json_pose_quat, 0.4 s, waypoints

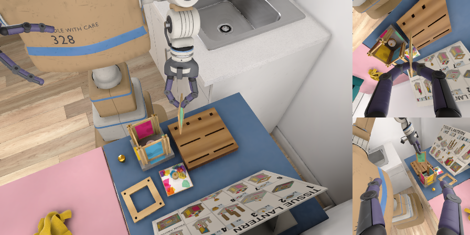R 273 -68 428, 8 82 -57, 94 -25 -23, 126, tips 0 -74 146, 0 74 147. L 384 253 254, 32 -12 -94, 37 93 0, 0, tips 0 8 145, 0 -8 146. Base. Camera 800 174 872, -51 8 -85, 22 98 -4
{"right": {"position": [0.273, -0.068, 0.428], "rotation": [0.361, -0.732, -0.496, -0.296], "gripper": 0.126, "thumb": [0.000, -0.074, 0.146], "index": [0.000, 0.074, 0.147]}, "left": {"position": [0.384, 0.253, 0.254], "rotation": [0.170, 0.185, 0.967, -0.031], "gripper": 0.000, "thumb": [0.000, 0.008, 0.145], "index": [0.000, -0.008, 0.146]}, "base": [0.000, 0.000, 0.000]}

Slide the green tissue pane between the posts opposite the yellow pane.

{"right": {"position": [0.273, -0.069, 0.428]}, "left": {"position": [0.380, 0.191, 0.283], "rotation": [0.177, -0.055, 0.983, 0.008], "thumb": [0.000, -0.004, 0.139], "index": [0.000, 0.010, 0.137]}}
